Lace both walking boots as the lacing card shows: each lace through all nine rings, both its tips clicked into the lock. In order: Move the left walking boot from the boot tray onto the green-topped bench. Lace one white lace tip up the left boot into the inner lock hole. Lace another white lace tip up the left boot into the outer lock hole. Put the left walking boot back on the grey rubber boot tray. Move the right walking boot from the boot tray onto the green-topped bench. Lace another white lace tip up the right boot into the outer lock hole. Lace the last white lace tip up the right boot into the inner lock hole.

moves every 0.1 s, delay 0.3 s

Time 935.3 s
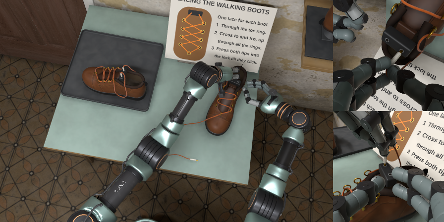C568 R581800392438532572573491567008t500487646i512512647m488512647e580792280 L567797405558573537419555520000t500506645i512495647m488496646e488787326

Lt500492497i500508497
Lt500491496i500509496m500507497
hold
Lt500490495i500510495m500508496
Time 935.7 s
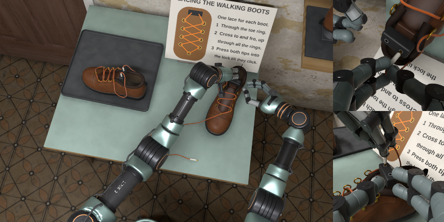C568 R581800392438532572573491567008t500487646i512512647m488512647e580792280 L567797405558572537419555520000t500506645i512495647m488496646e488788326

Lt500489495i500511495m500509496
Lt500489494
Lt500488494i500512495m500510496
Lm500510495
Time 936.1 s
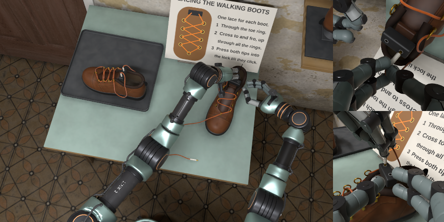C568 R581800392438532572573491567008t500487646i512512647m488512647e580792280 L567797405558572537419555520000t500505645i512495647m488496646e488788326

Lt500487493i500513494m500510495
Lt500486493i500514494m500511495
Lt500485492m500511494
Li500515493m500512494
Lt500485492i500516493
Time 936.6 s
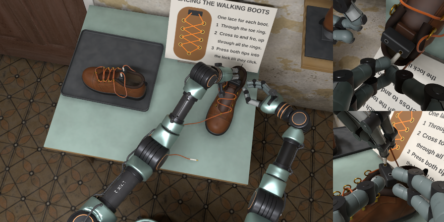C568 R581800392438532572573491567008t500487646i512512647m488512647e580792280 L567797405558572537419555520000t500504644i512495647m488497646e488788326

L499502499t500484491i500517492m500513494
L499503500t500483490m500513493
L499504500m500514493
L499505500t500482489i500518491m500514492
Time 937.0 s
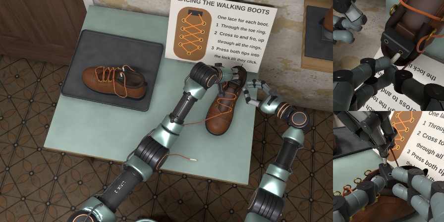C568 R581800392438532572573491567008t500487646i512512647m488512647e580792280 L567797405558573537419555520000t500504644i512495647m488498646e488788326

L499507500t500481489i500519491
L498508500t500481488i500519490m500515492
L498508500t500481488i500520490
L498509501t500484490i500518491m500512493
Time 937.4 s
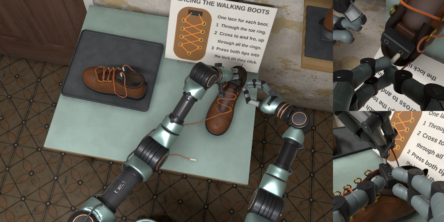C568 R581800392438532572573491567008t500487646i512512647m488512647e580792280 L567798405558572537419555520000t500503644i512495647m488498645e488788326

L498510501t500488493i500515493m500509495
L498511501t500492496i500512495m500506497
L498511501t500496498i500509497m500503499
L499509501t500499500i500507498m500501500
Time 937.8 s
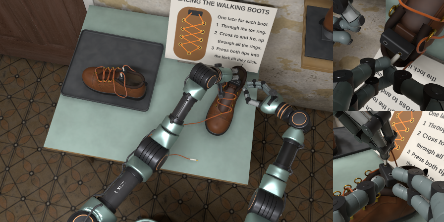C568 R581800392438532572573491567008t500487646i512512647m488512647e580791280 L567798405558572538419555520000t500502643i512494647m488499645e488789326

hold
hold
L499507500
hold
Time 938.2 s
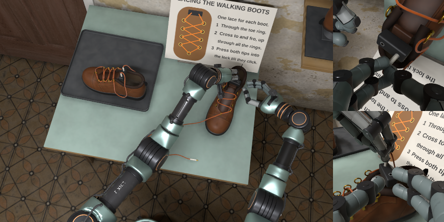C568 R581800392438532572573491567008t500487646i512512647m488512647e580791280 L567800405558572537419555520000t500503644i512493647m488499645e488789326

hold
hold
hold
Lt500497499i500508497m500502499
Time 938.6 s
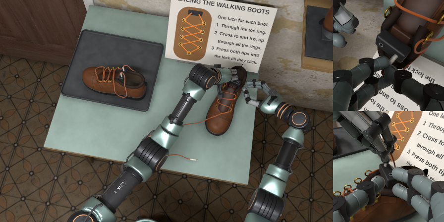C568 R581800392438532572573491567008t500487646i512512647m488512647e580791280 L567801405558572537419555520000t500503644i512493648m488499645e488790326

L500502500t500496498i500509496m500503499
L500501499
L499499499t500494497i500510496m500504498
L499498498t500498499i500507497m500501499
hold
L500498499
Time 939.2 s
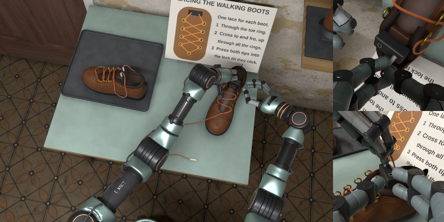C568 R581800392438532572573491567008t500487646i512512647m488512647e580792280 L567801405558573537419555519000t500503644i512494647m488499645e488790326

hold
Lm500501500
hold
hold
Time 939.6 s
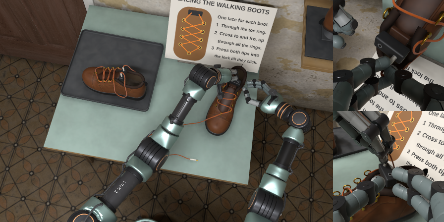C568 R581801392438532572573491567008t500487646i512512647m488512647e580792280 L567801405558573537418555519000t500503644i512494647m488499645e488790326

Li500506498
hold
hold
hold
hold
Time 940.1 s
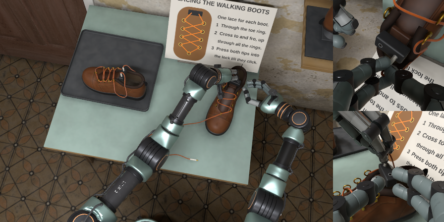C568 R581801392438532572573491567008t500487646i512512647m488512647e580792280 L567800405558573537419555519000t500504644i512495647m488499645e488790326

hold
Lt500498499
Lt500501500i500502498m500497500
Lt500506501i500497499m500492501
Lt500508501i500495499m500490501
Lt500509502i500495500m500489502
Lt500510503i500495500m500487503
Lt500511504m500486504
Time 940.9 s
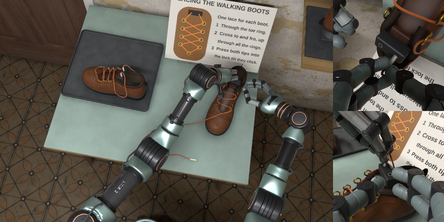C568 R581801392438532572573491567008t500487646i512512647m488512647e580792280 L567800405558573537419555519000t500504643i512492646m488499644e488790326

Lt500510503i500499500m500486504
R499499497 L498499498t500501500i500501500m500498500
R499497493 L497497497t500498499m500503499
R500496488 L494495496t500497499
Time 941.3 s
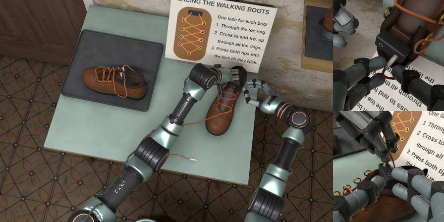C568 R581801392438532572573491567008t500487646i512512647m488512647e580792280 L567800405558573537419555519009t500514646i512488646m488487647e488790326

R501494482 L491493495t500498500m500503500
R502492478 L488492494t500507500i500492500m500494500
R502492475 L484492494t500511500i500488500m500489500
R503492474 L482492494
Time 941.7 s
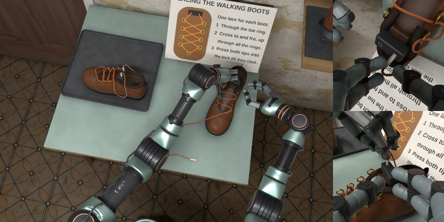C568 R582800390438532572574491567008t500487646i512512647m488512647e580796279 L565799405558573537419555519008t500513645i512489646m488488646e488791326

R503492474 L482491495
R502491475 L484488496
R502493478 L487485496
R501495484 L492486497
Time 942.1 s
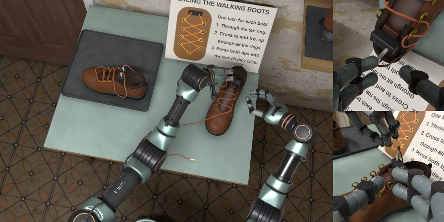C568 R583796378439532572574491567008t500487646i512512647m488512647e581809273 L558796403558573537419555519028t500523645i512478646m488478647e486796326

R500496491 L496489498
R499497496 L498494499
hold
hold
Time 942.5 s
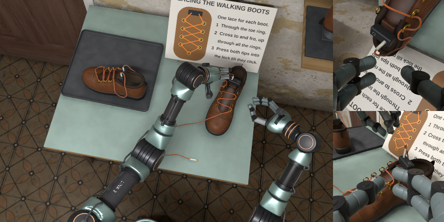C568 R583794372438532572574491567008t500487646i512512647m488512647e583813269 L555791402558573537419555519030t500524645i512477646m488477647e485795327

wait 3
R500499500
hold
hold
L500499499
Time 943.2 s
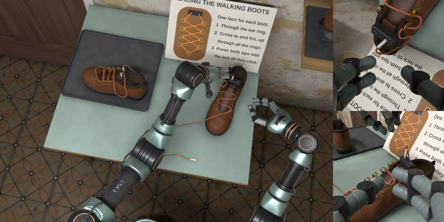C568 R583794372438532572573491567008t500487646i512512647m488512647e583813269 L554790402558573537419555519030t500524645i512477646m488477647e484795327

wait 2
Rt500498501i500501501m500501501
Rt500487504i500513504m500514504
Rt500469506i500527505m500533505
Rt500452502i500548501m500543503
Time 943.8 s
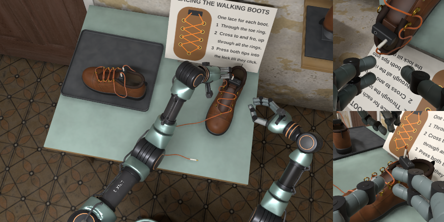C568 R583794372438532572574491567009t500487646i512513647m488513647e583813269 L555790402558573537418555519030t500524645i512477646m488477647e485794327

Rt500454497i500541499m500545497
Rt500471495i500527497
Rt500485495i500519495m500519495
Rt500492497
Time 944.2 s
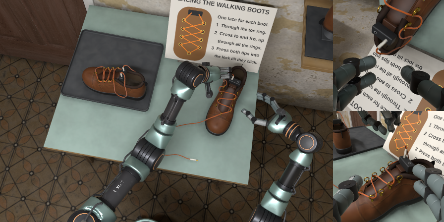C568 R583794372438532572574491567096t500441651i512555652m488555652e583813269 L555790402558573537419555519030t500524645i512477646m488477647e485794327

hold
hold
R503503494500500498500t500509500i500494500m500494500 L496501498496497497500t500503500i500497500m500497500
R508508486499502495500t500513500i500488500m500489500 L493504496490492494500
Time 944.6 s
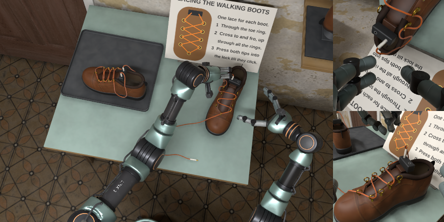C568 R583794372438532572574491567126t500426646i512572647m488573647e583813269 L555790402558573537419555519030t500524645i512477646m488477647e485794327

R515515475498504491500t500511500i500489500m500489500 L489508493483486489500
R519520466497505488500t500508499i500490499m500490499 L486510490476481485500
R520524459496505485500t500506499i500490499m500490499 L482513488471477483500
R518524455495505483500t500506500i500489500m500490500 L481512486469476483500
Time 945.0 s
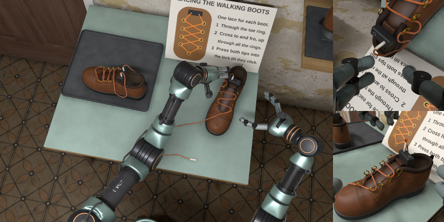C568 R586797368441535573574488566112t500435646i512564647m488565647e584815267 L553792401559573535421560508034t500526645i512475646m488475647e484796328

R514524451494506482500t500506500i500488500m500489500 L480513484467475484500
R511523450494505482500t500507500i500488496m500488497 L479513482466476485500
R506522449494504481500t500508500i500488492m500489494 L479513480465476486500
R502519450494504482500t500508500i500487485m500487487 L479512478464476488500
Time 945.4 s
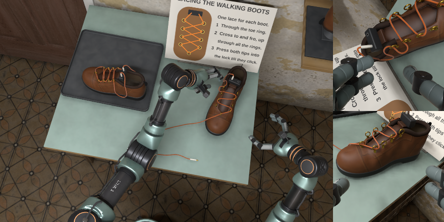C568 R594809348459554574576475560089t500444646i512550647m488551647e589827250 L545798396566572523445566450036t500527646i512474646m488474647e476806329

R499515457495503485500t500508498i500488488m500488487 L478512475464476490500
R499511466496502488500t500509493i500490492m500489490 L477512473464477492500
R499506480497501493500t500509490i500490497m500490495 L480510476468481494500
R499502491498500497500t500512486i500488499m500491498 L484508480473484496500
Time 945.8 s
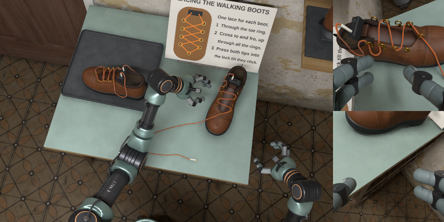C568 R595817330477567571572463559065t500452646i512534635m488535638e591833237 L537802388571570511474540412036t500527645i512474646m488474647e470813328

R499500498t500511490i500488500m500488500 L490505487482490498500
Rt500508494i500495500m500490500 L495502493491496499500
Rt500506498i500496500m500495500
Rt500505500m500497500 L499499498499500500500
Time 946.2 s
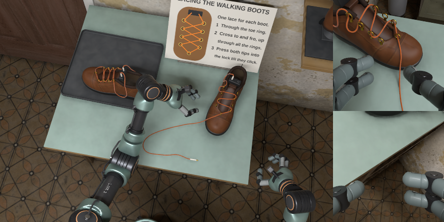C568 R595819322484571568569459559039t500466633i512521631m488523630e593835229 L529807379573568501501500400036t500527645i512474646m488474647e461821327

Rt500506500i500498500 L499499499
Rt500507500
Rt500506500
Rt500506500
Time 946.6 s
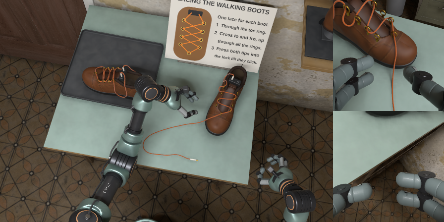C568 R595819323484571568569459559023t500475629i512516631m488516631e593835229 L529807378573568499503495400036t500527645i512474646m488474647e460821327

Rt500501500m500499500
R499497499t500501499i500498499m500498499 L499497499
R499492499i500499500m500499500e499493501 L499492499e501492500
R500483499t500503499i500498499m500498499e498485501 L499483499e501484500
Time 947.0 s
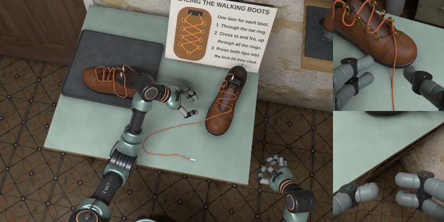C568 R595819323484571568569459560017t500482629i512515631m488515631e593835229 L529807378573568499503495400036t500527645i512474646m488474647e460821327

R500476499t500501500i500499500m500501500e499478502 L500475499e501477500
R499472499t500502501i500501500e500476504 L499471499e502475502
R499473499t500501501e499477503 L499474500e501475501
R499476499e499478502 L499477500e501477500
